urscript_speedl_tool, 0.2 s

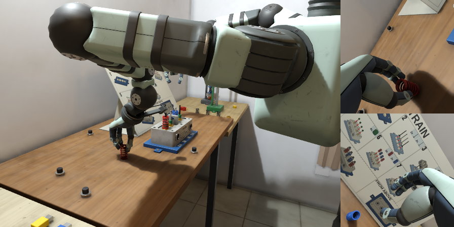R 22 158 1086, 0 100 0, -95 0 30, 34, tips 12 16 104, 20 63 105, 5 63 105, -8 34 55. L -136 309 699, 0 100 0, 80 0 -60, 21, tips 13 -22 105, 20 -56 105, 5 -56 105, -8 -34 56. Base. Camera 350, 1 27 96, 100 -3 0

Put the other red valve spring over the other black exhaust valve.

speedl(in_tool([0.000, 0.000, 0.000, 0.00, 0.00, 0.00]), a=5) # right
rq_move(147) # right
set_thumb([0.000, 0.000, 0.000]) # right
set_index([0.000, 0.000, 0.000]) # right
set_middle([0.000, 0.000, 0.000]) # right
set_ring([0.000, 0.000, 0.000]) # right
speedl(in_tool([0.000, 0.000, 0.000, 0.00, 0.00, 0.00]), a=5) # left
rq_move(199) # left
set_thumb([0.000, -0.006, 0.000]) # left
set_index([0.000, 0.006, -0.002]) # left
set_middle([0.000, 0.006, -0.002]) # left
set_ring([0.000, 0.000, 0.000]) # left
set_base([0.000, 0.000, 0.00])
